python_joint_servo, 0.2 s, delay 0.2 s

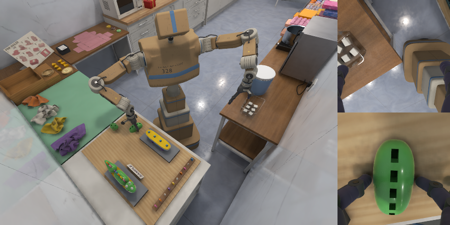R joints 89 67 -122 119 -59 -17 -60, 260 -402 830, 0 0 -100, -96 -30 0, 63, tips 0 -40 146, 0 39 147. L joints 123 38 -126 88 -76 25 -135, 431 358 1042, 0 0 -100, 0 -100 0, 126, tips 0 75 146, 0 -74 147. Torso joints 546. Base. Camera 1040 -281 1915, -60 13 -79, 28 96 -7
right.servo_j([1.546, 1.177, -2.136, 2.069, -1.036, -0.291, -1.053])
right.gripper.move(0.063)
right.move_thumb(0.000, -0.040, 0.146)
right.move_index(0.000, 0.039, 0.147)
left.servo_j([2.143, 0.665, -2.200, 1.540, -1.323, 0.439, -2.350])
left.gripper.move(0.126)
left.move_thumb(0.000, 0.075, 0.146)
left.move_index(0.000, -0.074, 0.147)
torso.move(0.546)
base.move(0.000, 0.000, 0.000)

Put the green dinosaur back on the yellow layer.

right.gripper.move(0.037)
right.move_thumb(0.000, -0.020, 0.142)
right.move_index(0.000, 0.012, 0.140)
